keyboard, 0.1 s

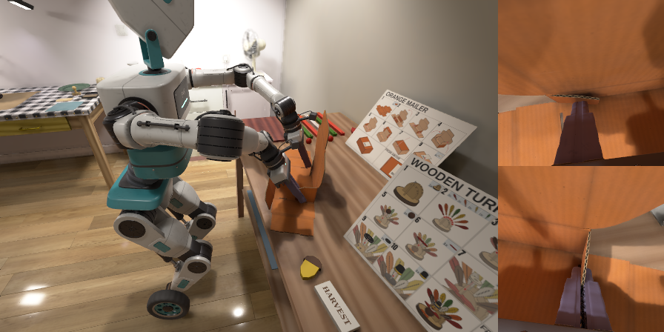R 186 566 640, 58 81 -9, -15 0 -99, 3. L 239 537 815, 42 90 -8, -19 0 -98, 0. Base. Camera 585, 0 56 83, 100 0 0

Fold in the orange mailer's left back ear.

-
